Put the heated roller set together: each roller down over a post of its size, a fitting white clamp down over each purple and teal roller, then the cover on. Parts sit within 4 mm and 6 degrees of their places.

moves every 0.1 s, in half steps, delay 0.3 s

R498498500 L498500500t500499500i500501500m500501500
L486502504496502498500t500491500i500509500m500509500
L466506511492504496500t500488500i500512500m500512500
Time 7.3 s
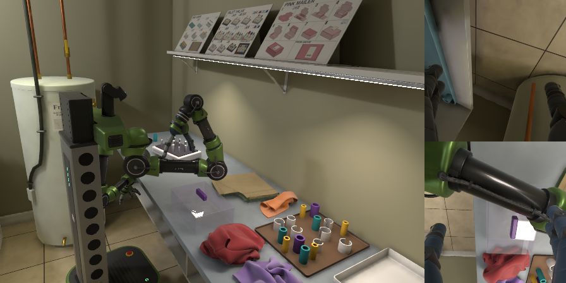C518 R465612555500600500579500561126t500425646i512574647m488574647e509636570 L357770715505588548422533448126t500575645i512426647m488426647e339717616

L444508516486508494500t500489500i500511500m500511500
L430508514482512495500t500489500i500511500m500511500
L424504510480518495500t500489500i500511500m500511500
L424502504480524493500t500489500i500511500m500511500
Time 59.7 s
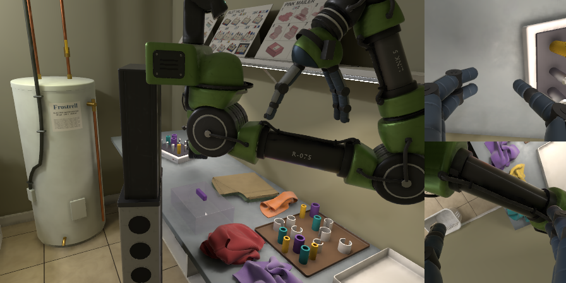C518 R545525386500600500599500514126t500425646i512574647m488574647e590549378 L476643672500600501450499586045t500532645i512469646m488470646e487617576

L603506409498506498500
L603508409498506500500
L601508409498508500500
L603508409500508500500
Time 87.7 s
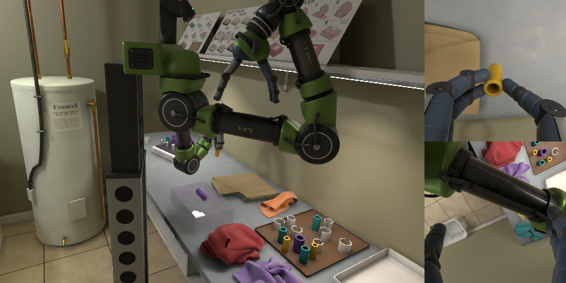C518 R521525431500600500599500515126t500425646i512574647m488574647e566549422 L509633640500600500463500593014t500516645i512485646m488483646e472634575

L401494599502474502500
L401494599502476502500
L401494597500478500500
L399494597500480500500
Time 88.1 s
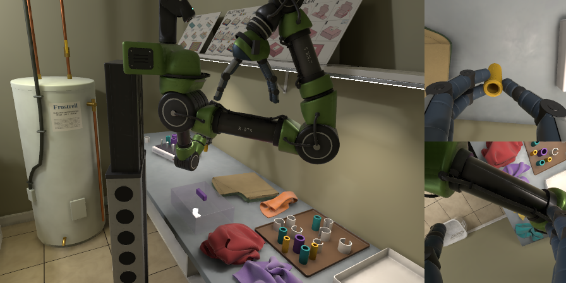C518 R521525431500600500599500515126t500425646i512574647m488574647e566549422 L492632656500600500449500586014t500516645i512485646m488483646e471633582

L399494597502480500500
L399494597502480502500
L399494595502480502500
L399494595502482502500
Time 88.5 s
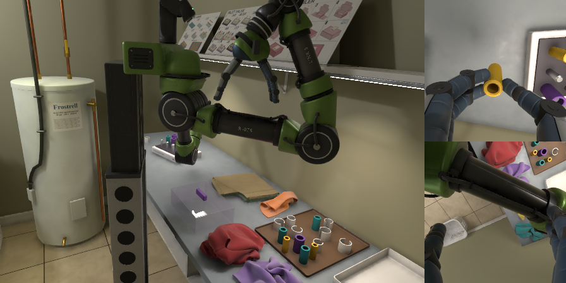C518 R521525431500600500599500515126t500425646i512574647m488574647e566549422 L475631673501600499438501578014t500516645i512485646m488483646e470630593

L399494595502482500500
L401496597502482500500
L401496597502482500500
L401498595502482502500
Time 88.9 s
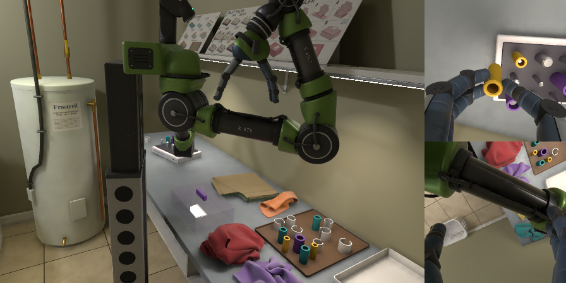C518 R521525431500600500599500515126t500425646i512574647m488574647e566549423 L458631689500600499429500571014t500516645i512485646m488483646e466625605

L399502595502482502500
L401506595502486502500
L401512595502488500500
L405516593
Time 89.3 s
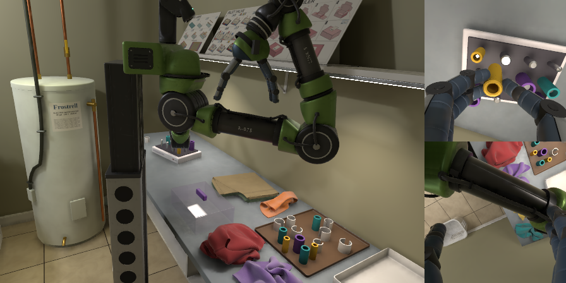C518 R521525431500600500599500515126t500425646i512574647m488574647e566549423 L441630705500600499422500562014t500516645i512485646m488483646e460618618

L410520585
L428520568
L447516550
L471508527
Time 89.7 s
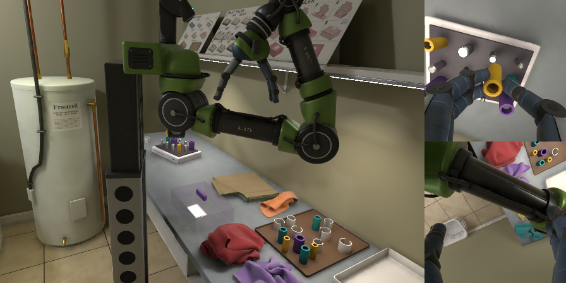C518 R521525431500600500599500515126t500425646i512574647m488574647e566549423 L424633721500600499418501557014t500516645i512485646m488483646e452607630

L488502512
hold
hold
hold
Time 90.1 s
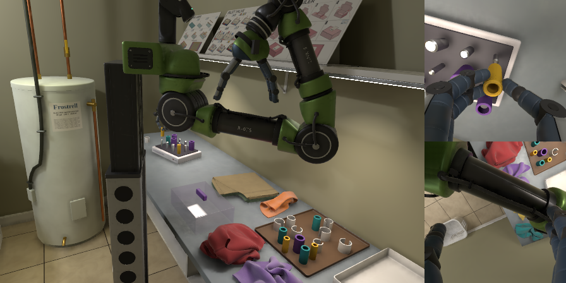C518 R521524431500600500599500515126t500425646i512574647m488574647e566549423 L415636730500600499418501557014t500516645i512485646m488483646e447598637

L498498498
hold
L498498496
L498498494
hold
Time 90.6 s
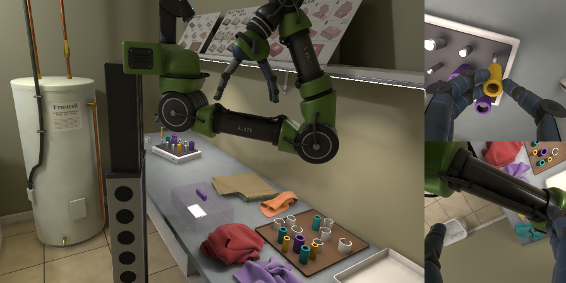C518 R521525431500600500599500515126t500425646i512574647m488574647e566549423 L415636730500600500418500557014t500516645i512485646m488483646e447598637

hold
hold
L494500492
L492504486
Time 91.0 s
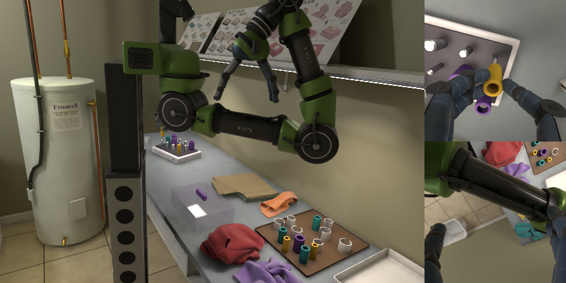C518 R521525431500600500599500515126t500425646i512574647m488574647e566549423 L415636730500600500418500557014t500516645i512485646m488483646e447599637

L492516486
L496526492
L498536496
L498538498500498500500
L498544500
